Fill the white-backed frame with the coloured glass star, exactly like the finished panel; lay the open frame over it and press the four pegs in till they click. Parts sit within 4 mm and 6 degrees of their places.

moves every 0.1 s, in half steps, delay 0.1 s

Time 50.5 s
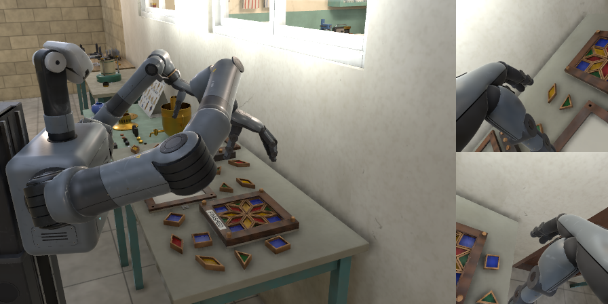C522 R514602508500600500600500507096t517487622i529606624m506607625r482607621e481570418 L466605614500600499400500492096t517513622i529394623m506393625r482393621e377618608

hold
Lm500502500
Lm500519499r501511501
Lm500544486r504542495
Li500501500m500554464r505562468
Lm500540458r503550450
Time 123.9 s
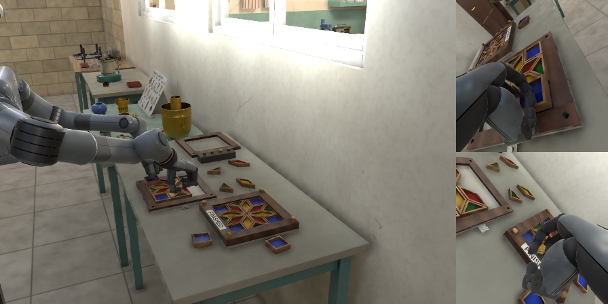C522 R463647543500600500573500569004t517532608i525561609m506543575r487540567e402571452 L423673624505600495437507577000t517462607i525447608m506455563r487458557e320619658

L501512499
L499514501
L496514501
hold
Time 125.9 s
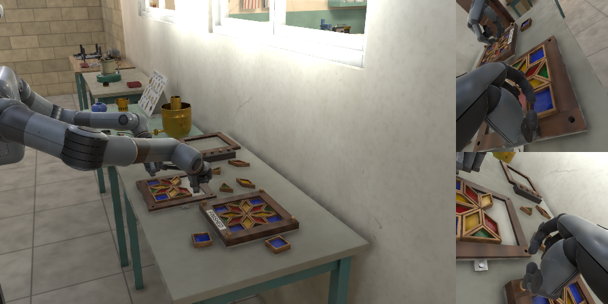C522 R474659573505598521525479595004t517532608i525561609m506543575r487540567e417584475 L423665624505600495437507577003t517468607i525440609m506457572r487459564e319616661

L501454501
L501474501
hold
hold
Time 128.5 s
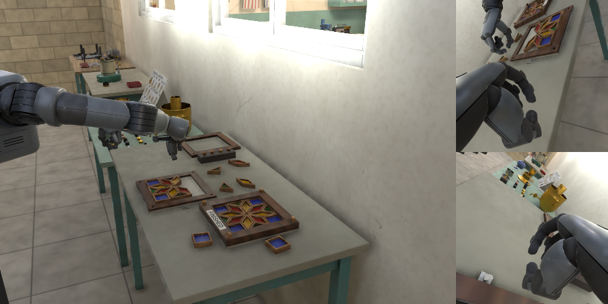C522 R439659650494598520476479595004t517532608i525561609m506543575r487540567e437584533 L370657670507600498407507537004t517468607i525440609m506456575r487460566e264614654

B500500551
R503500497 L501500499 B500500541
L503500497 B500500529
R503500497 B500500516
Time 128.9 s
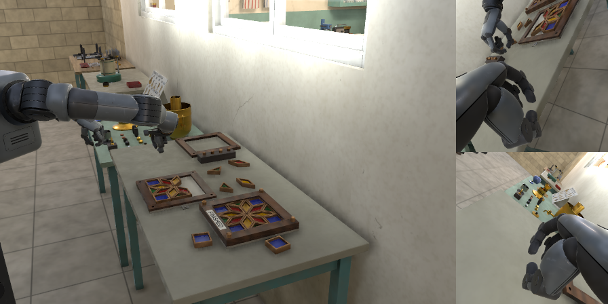C522 R423659668492598519462479590004t517532608i525561609m506543575r487540567e438584554 L351657677507600499403507523004t517468607i525440609m506456575r487460566e248614645

R503500495 L504498499 B502500504
B508500499
B518500498
B528500499
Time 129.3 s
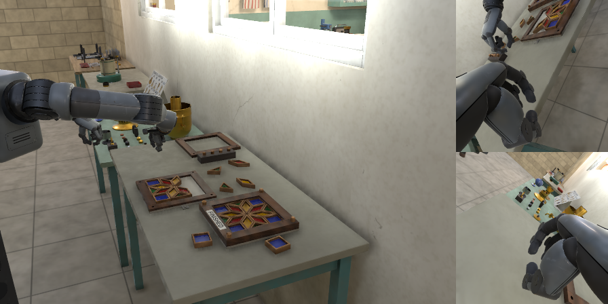C522 R422658670491598520461478589004t517532608i525561609m506543575r487540567e438584558 L350656679507600499403507522004t517468607i525440609m506456575r487460566e246615644

B537500499
B545500500
L501502501 B553500500
R501500501 B558500499
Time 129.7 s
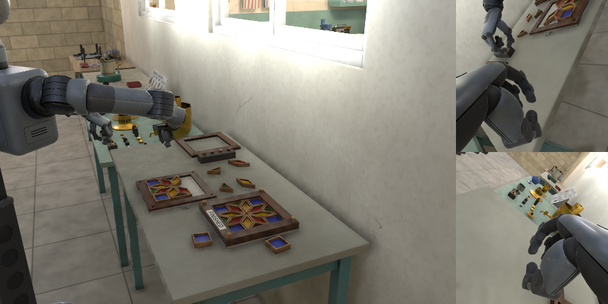C522 R432659688491598520461479589004t517532608i525561609m506543575r487540567e448584576 L360656697507600499403507522004t517468607i525440609m506456575r487460566e256615663

B562500499
B565500499
B566500499
B565500499
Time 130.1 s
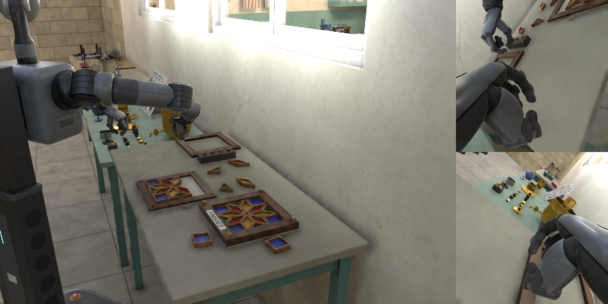C522 R444659709491598519461479590004t517532608i525561609m506543575r487540567e458584594 L372657718507600499403507522004t517468607i525440609m506456575r487460566e266615681

B564500499
B561500499
B556500500
B549500500
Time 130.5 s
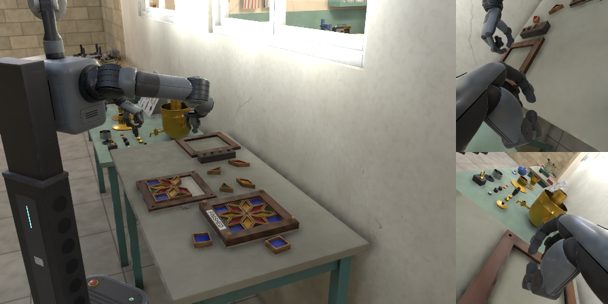C522 R457659733491598519461479590004t517532608i525561609m506543575r487540567e471584618 L386657742507600499403507522004t517468607i525440609m506456575r487460566e279615705

B541500500
B532500499
B523500500
B513500500
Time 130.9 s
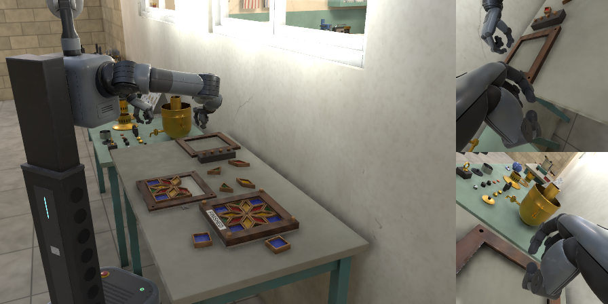C522 R465659747491598519461479590004t517532608i525561609m506543575r487540567e480584634 L394657756507600499403507522004t517468607i525440609m506456575r487460566e288615721

B505500498
B500500490
B499500477
B500500461
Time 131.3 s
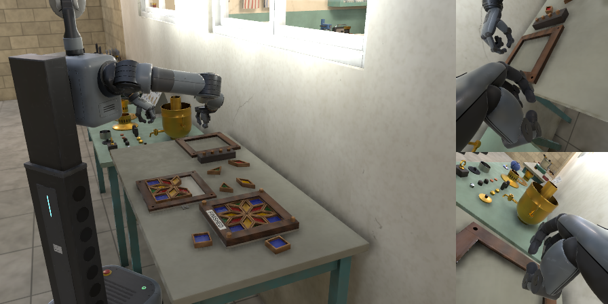C522 R468659747492598519463479590004t517532608i525561609m506543575r487540567e481584635 L396657757507600499403507524004t517468607i525440609m506456575r487460566e291615725

R504502499 L504500499 B500500449
R506502498 B500500439
L503500497 B500500432
R500498497 L500498497 B500500426
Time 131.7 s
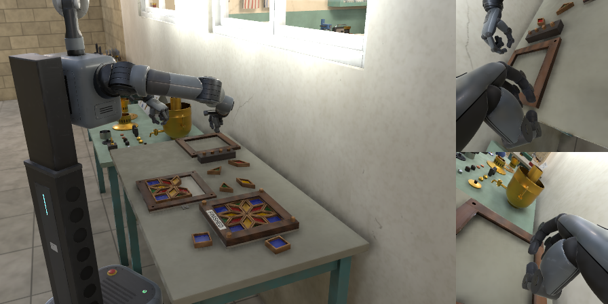C522 R489659724495598521480479596004t517532608i525561609m506543575r487540567e481584611 L420657747507600497409507541004t517468607i525440609m506456575r487460566e311615735

L500498497 B500500423
B500500423
B500500425
R499500499 B500500431
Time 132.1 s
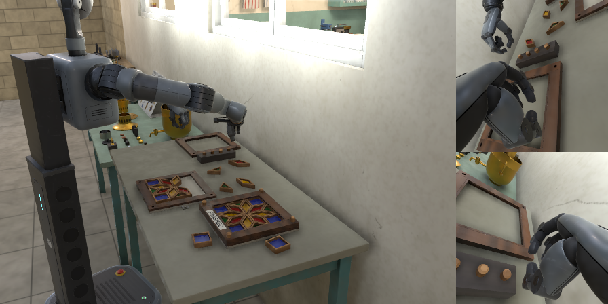C522 R507659691500598521502479598004t517532608i525561609m506543575r487540567e474584582 L446657729506600496421507561004t517468607i525440609m506456575r487460566e336615742

B500500439
B500500449
B500500460
R498500504 L498500504 B500500474
